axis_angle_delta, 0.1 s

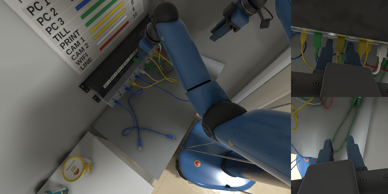R 383 -257 1041, 46 15 -87, 31 -95 0, 28. L 608 -46 1021, 49 0 -87, -1 -100 0, 26. Base. Camera 308 269 1464, 34 -29 -90, -81 -57 -13

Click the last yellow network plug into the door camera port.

right position: 0.0 0.0 0.0
left position: -0.3 0.0 0.6
base: 0.0 0.0 0.0
